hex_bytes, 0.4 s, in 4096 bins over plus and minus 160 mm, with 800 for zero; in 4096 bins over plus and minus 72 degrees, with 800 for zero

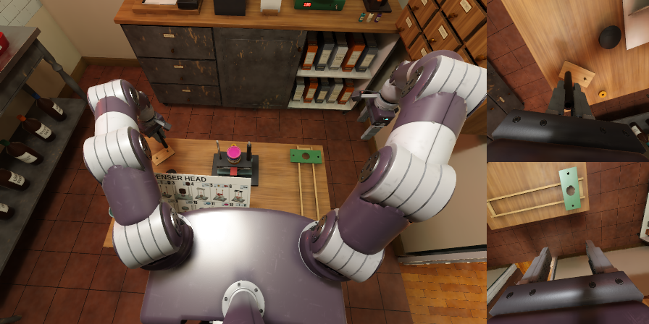R 430 621 452, 0 100 0, 6 0 100, 67. L -368 794 525, 0 100 1, -59 1 -81, 17. Base. Head 3 63. Camera 934, 0 89 45, 100 0 0

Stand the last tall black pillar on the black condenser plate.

7FB7FE8018008008004A3B107044A67FC801800FFF800800800800800
